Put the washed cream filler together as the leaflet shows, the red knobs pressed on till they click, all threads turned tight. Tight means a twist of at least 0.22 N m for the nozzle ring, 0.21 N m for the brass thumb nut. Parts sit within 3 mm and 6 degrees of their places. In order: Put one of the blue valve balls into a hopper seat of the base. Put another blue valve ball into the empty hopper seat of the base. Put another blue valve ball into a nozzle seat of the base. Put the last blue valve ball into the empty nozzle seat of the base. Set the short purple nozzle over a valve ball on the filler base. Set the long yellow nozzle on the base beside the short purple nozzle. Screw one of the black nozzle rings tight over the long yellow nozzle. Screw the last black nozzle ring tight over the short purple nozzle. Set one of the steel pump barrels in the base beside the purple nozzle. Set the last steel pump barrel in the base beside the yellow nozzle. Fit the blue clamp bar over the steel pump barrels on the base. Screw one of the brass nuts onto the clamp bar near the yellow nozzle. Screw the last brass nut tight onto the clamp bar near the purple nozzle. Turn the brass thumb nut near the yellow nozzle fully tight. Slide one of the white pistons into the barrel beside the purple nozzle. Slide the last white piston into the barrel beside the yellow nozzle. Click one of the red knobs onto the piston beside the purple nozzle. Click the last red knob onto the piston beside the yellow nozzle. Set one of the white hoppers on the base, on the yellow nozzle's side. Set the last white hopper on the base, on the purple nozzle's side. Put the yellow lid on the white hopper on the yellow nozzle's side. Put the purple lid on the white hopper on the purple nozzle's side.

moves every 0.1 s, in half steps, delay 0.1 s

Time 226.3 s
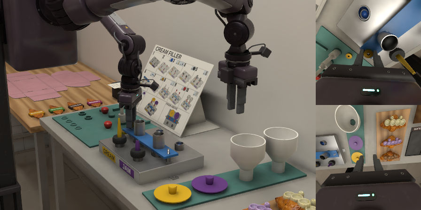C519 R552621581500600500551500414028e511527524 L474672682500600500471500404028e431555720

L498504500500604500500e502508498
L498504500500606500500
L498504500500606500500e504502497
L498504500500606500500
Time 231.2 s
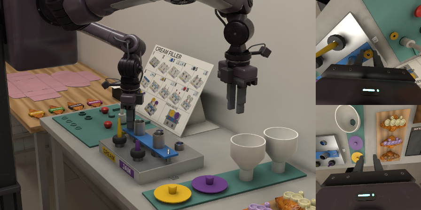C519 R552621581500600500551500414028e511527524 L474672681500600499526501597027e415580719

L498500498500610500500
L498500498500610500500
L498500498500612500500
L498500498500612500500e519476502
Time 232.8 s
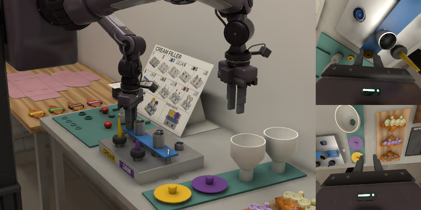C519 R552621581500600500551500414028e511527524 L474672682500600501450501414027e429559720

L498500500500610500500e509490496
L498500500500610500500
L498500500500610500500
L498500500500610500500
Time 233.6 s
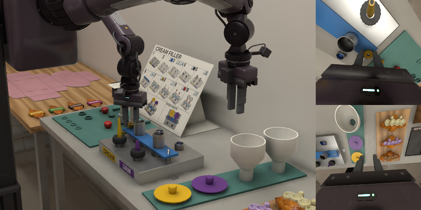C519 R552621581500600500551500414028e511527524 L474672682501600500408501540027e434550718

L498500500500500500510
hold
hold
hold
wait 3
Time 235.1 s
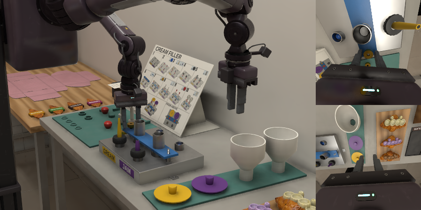C519 R552621581500600500551500414028e511527524 L474672681500600501407500464037e430557720

L496500501500392500500e486524503
L498498500502390500500
L498498500502390500500
L496500501500390500500
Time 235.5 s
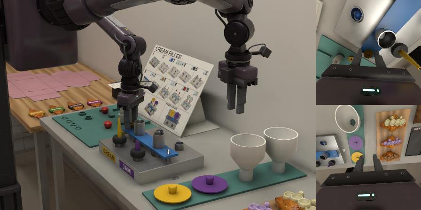C519 R552621581500600500551500414028e511527524 L474672682499600501464500407037e426563721

L496500501500392498500
L498500498500392498500
L498498500500390500500e491518498
L498498500500390500500
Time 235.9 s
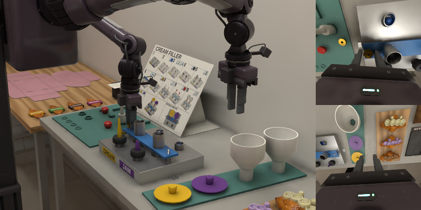C519 R552621581500600500551500414028e511527524 L474672681500600500546500411037e422569721

L498498500500392500500
L496500499500392500500
L496500501500390500500
L498500500500390500500
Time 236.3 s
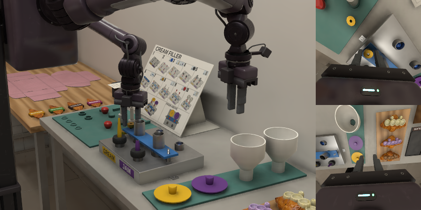C519 R552621581500600500551500414028e511527524 L474672681500600499597500475037e419573721

L498498500500390500500e495516495
L498498498500390500500
L498498500500392500500
L496500501500392500500
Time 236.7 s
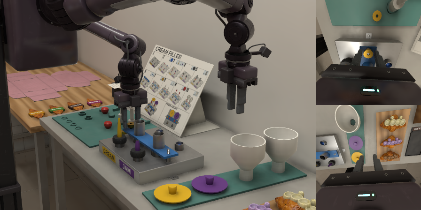C519 R552621581500600500551500414028e511527524 L474672681500600499583500556037e416578720

L496500501500390500500
L498500500500398500463
L498498500500438500500
L498498498500480500500
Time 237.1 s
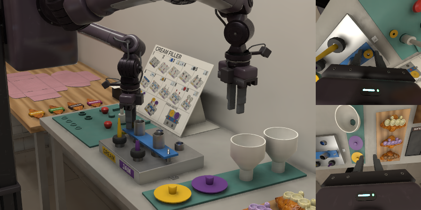C519 R552621581500600500551500414028e511527524 L474672682501600500515500599037e413583718

hold
L498500500500500500500
hold
L498500500500508500500
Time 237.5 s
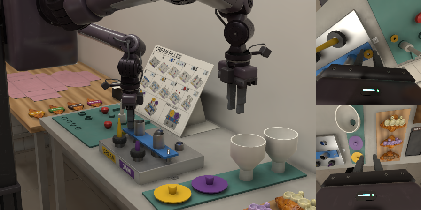C519 R552621581500600500551500414028e511527524 L474672681500600500506500600027e413583718

L498500500500548500500e511486504
L498500500500588500500
L498500500500606500500
L498500500500610500500
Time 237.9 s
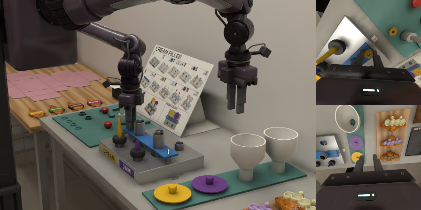C519 R552621581500600500551500414028e511527524 L474672681500600499540501591027e414581719

L496500501500610500500
L496500501500610500500e517476505
L496500501500610500500
L496500501500610500500
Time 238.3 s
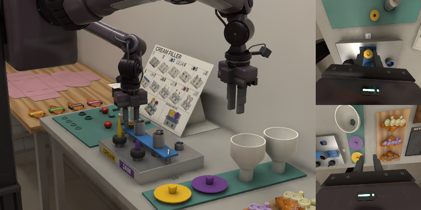C519 R552621581500600500551500414028e511527524 L474672681500600500595501530026e417576720

L498500500500610500500
L498500500500610500500
L498500500500610500500e520476500
L498500500500610500500
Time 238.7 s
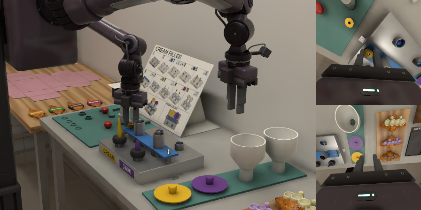C519 R552621581500600500551500414028e511527524 L474672681499600500586500448026e420572721

L498500500500610500500
L498500500500610500500
L498500500500610500500
L498500500500610500500e525472495
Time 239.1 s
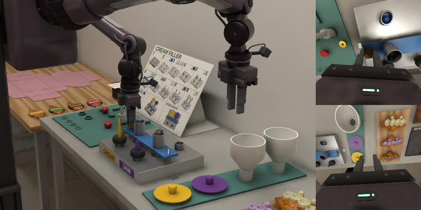C519 R552621581500600500551500414028e511527524 L474672682500600500518500402026e423567721

L498500500500610500500
L498500500500610500500
L498500500500610500500
L498500500500610500500
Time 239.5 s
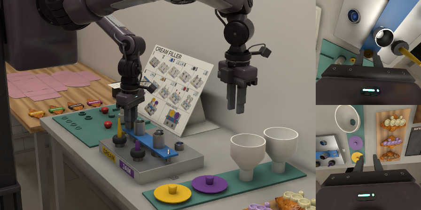C519 R552621581500600500551500414028e511527524 L474672682500600501438500421026e427560721

L498500498500610500500
L498500498500610500500
L498500498500610500500
L498500498500602500500e527472484
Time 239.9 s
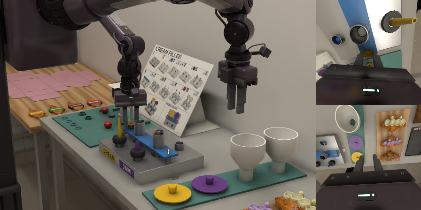C519 R552621581500600500551500414028e511527524 L474672682500600500400501494026e431555719

L498500498500564500500
hold
hold
hold
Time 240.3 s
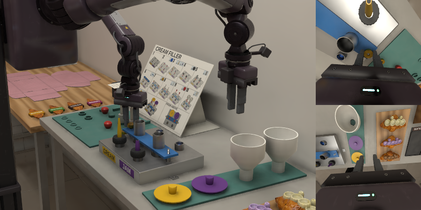C519 R552621581500600500551500414028e511527524 L474672682501600500410500543026e435550718

L498500498500500500511
hold
hold
hold
hold
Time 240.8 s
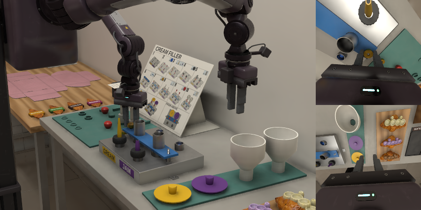C519 R552621581500600500551500414028e511527524 L474672681501600500410501543034e435550718

hold
L496498503500474500500
L496498503500430500500
L496500503502400500500
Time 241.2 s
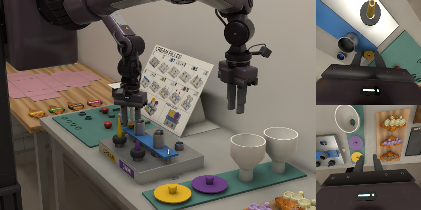C519 R552621581500600500551500414028e511527524 L475672681500600500408500540037e434551718

L496500501502392500500
L498500500500392500500
L498498500500390500500
L496498501500390500500
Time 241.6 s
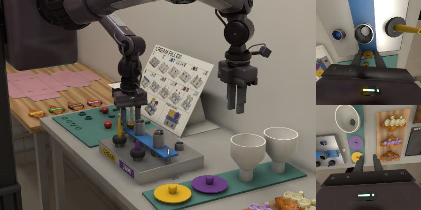C519 R552621581500600500551500414028e511527524 L474673681500600501409500458037e430558720

L496500501500392498500e486524503
L496500501502392500500
L498498500500392500500
L498498500500390500500
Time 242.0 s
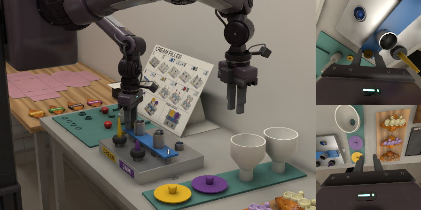C519 R552621581500600500551500414028e511528524 L474672681499600501471500404037e426563721

L496500501500390500500
L498500500500392500500
L498500500502392500500
L496500501502392500500e491518498
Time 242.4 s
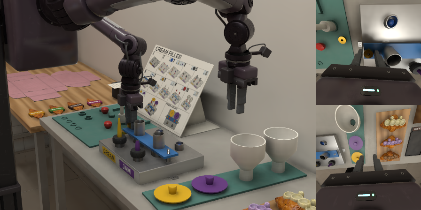C519 R552621581500600500551500414028e511527524 L474672681499600500553500415037e422569721

L498498498500390500500
L498498498500390500500
L498500500500392500500
L496500501500392500500
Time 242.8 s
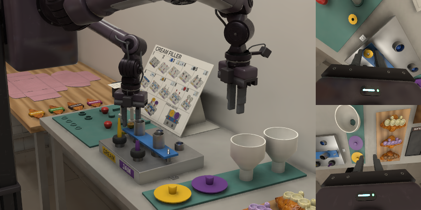C519 R552621581500600500551500414028e511528524 L474672681499600499598501483037e419574721

L496500501500392500500
L496500501500390500500e494516493
L498498500502390500500
L500498500502392500500
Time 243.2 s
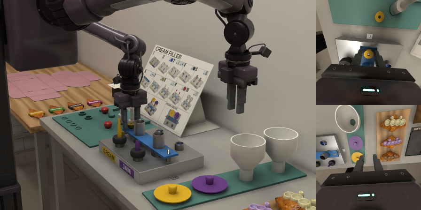C519 R552621581500600500551500414028e511527524 L474673681500600499579501562037e416579720

L498500500500392500500
L498500500500416498463
L496498501500460500500
hold
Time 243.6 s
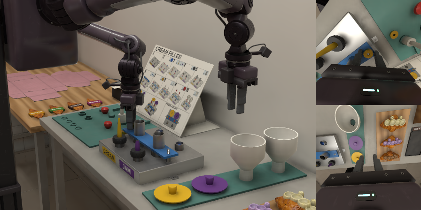C519 R552621581500600500551500414028e511527524 L475673681501600500514500599037e413583718

hold
hold
L498500500
L498500500500526498500
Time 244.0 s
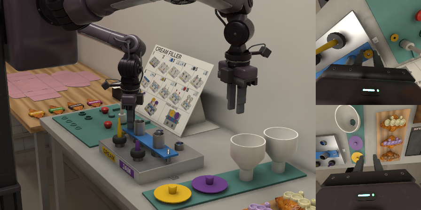C519 R552621581500600500551500414028e511527524 L474672681500600500510500600028e413583718

L498500500500570498500
L498500500500600500500e518478507
L498500500500608500500
L498500500500608500500
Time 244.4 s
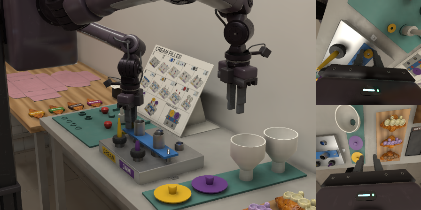C519 R552621581500600500551500414028e511527524 L474672681500600499553500585028e414580719

L498500498500608500500
L498500498500610500500
L498500498500610500500e521476502
L498500498500608500500
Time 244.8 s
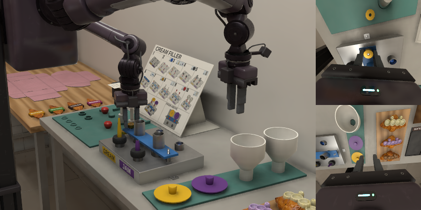C519 R552621581500600500551500414028e511527524 L474672682500600499596500528028e417576720

L498500498500608500500
L496500499500610500500
L496500501500610500500
L496500501500608500500
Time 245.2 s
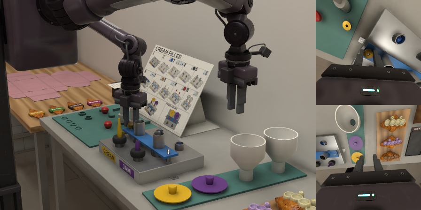C519 R552621581500600500551500414028e511527524 L474672682499600500579500438028e420571721

L498500500500608500500e524474497
L498500500500610500500
L498500500500610500500
L498500500500608500500
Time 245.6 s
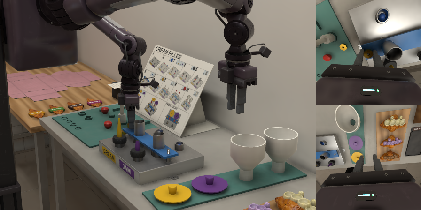C519 R552621581500600500551500414028e511527524 L474673682500600500506500400028e424566721

L498500500500608500500
L498500500500610500500
L498500500500610500500e523470493
L498500500500608500500
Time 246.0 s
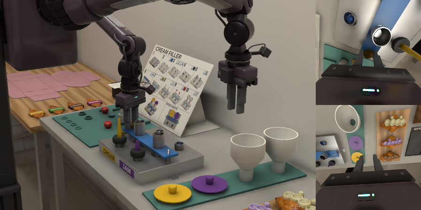C519 R552621581500600500551500414028e511527524 L474673682500600501430500429028e428561721

L498500500500608500500
L498500500500610500500
L498500500500608500500
L498500500500584500500
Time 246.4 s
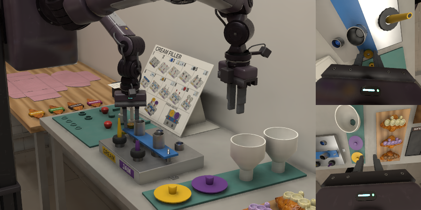C519 R552621581500600500551500414028e511527524 L474673682500600500400500505028e432554719

L498500500500540500500
hold
hold
L498500500500500500510
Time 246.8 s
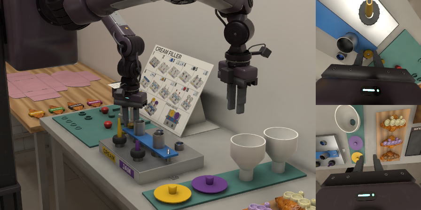C519 R552621581500600500551500414028e511527524 L474673682501600500409500542028e434551718

L498500500500500500509
hold
hold
hold
hold
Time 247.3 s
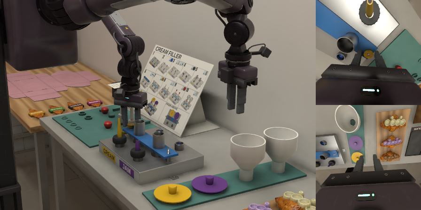C519 R552621581500600500551500414028e511527524 L475673682501600500409500542038e434551718

L496500501500492500500
L496498501500454500500
L496498501500414500500
L496500501500396500500
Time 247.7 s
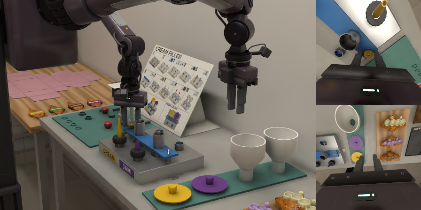C519 R552621581500600500551500414028e511527524 L475673681500600500402500518037e433552718

L496500501500392500500e487526505
L498498500500394500500
L498498500500394500500
L496500501502394500500
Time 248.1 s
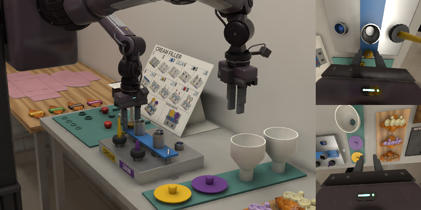C519 R552621581500600500551500414028e511527524 L474673682500600500419500441037e429558720

L496500501502392500500
L498498500500394500500
L498500500500394500500
L496500501500394500500
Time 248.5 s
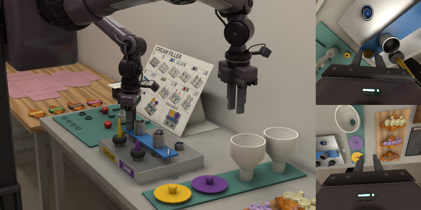C519 R552621581500600500551500414028e511527524 L474673681499600500479500402037e425565721

L496500501500394500500e489520498
L498498500502394500500
L498498498502392500500
L496500501500392500500
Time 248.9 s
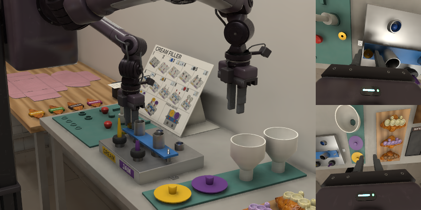C519 R552621581500600500551500414028e511527524 L474673681499600500565501424037e422570721

L498500500500394498500
L498500500500394500500e491520496
L498498500500394500500
L498498500502394500500
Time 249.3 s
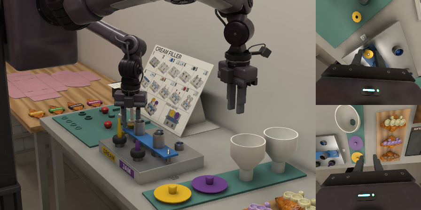C519 R552621581500600500551500414028e511527524 L474673681499600499600501497037e418575720

L498500498500394500500
L496500501500392500500e493516495
L496498501500392500500
L498498500500394500500
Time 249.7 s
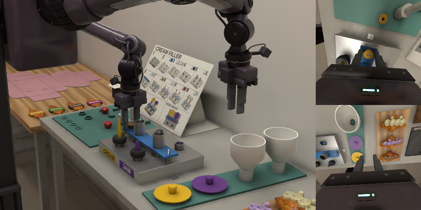C519 R552621581500600500551500414028e511527524 L474673681500600499570501572037e415579720

L498500500500402500463
L498500498500440500500
L498498498500480500500
L498498500
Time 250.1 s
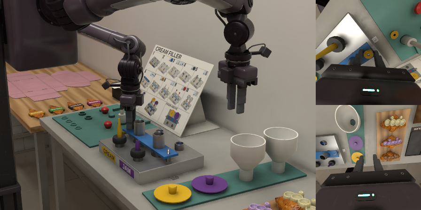C519 R552621581500600500551500414028e511527524 L474673681500600499520501598028e413583718

hold
hold
L498498500500508500500
L498498500500546500500
L498498500500584500500
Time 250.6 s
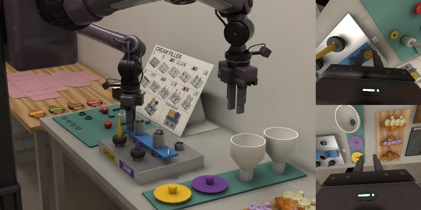C519 R552621581500600500551500414028e511527524 L474673681500600499522501598027e413583718

L498498500500600500500e516478507
L498498500500604500500
L498498498500604500500
L498498498500604500500
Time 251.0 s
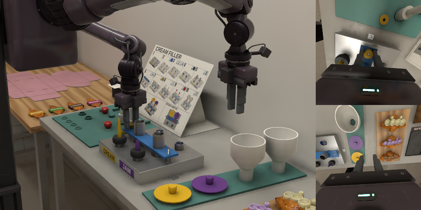C519 R552621581500600500551500414028e511528524 L474673681500600500581500559027e416579720

L498498498498606500500
L498498498498606500500e519476502
L498498498500604500500
L498498500500604500500
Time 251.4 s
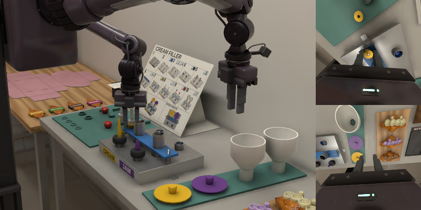C519 R552621582500600500551500414028e511527524 L474673682499600499600501493027e419574721

L498498500500604500500
L498498500500604500500
L498498500500604500500e520474500
L498498500500606500500
